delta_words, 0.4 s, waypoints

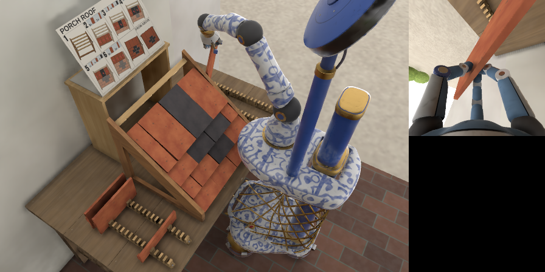R 24 1106 1508, 12 85 52, -98 0 22, 4, tips 0 -16 146, 3 5 145, -6 5 144. Base. Camera 2173, -1 78 63, 100 1 0

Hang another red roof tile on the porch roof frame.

R right 9 up 101 near 70 ccw 25 open 29t500529481i470480468m531481470 B500500500
